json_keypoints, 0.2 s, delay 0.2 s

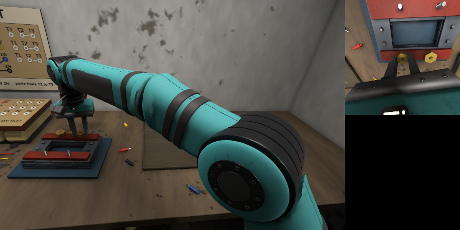R 551 769 74, 0 0 -100, -36 93 0, 27. Camera 53 405 465, 87 6 -48, 11 -99 7
{"arm": {"points": [551.0, 768.9, 194.1, 559.5, 746.6, 74.2, 542.7, 790.6, 74.1]}}

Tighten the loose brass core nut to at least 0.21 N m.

{"arm": {"points": [550.0, 768.2, 193.4, 543.0, 760.4, 73.5, 556.3, 775.4, 73.4]}}
